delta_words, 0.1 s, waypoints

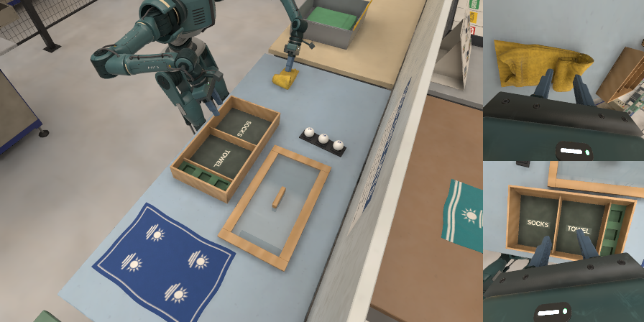R -100 759 828, 41 91 -6, -14 0 -99, 50. L 227 946 1311, -22 84 -50, -34 -55 -77, 40. Base. Camera 1009, -1 80 61, 100 2 0

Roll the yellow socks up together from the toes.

R down 1 cw 1 L left 3 up 5 near 13 tipaway 8 cw 1 tipright 4 open 5 B500500500
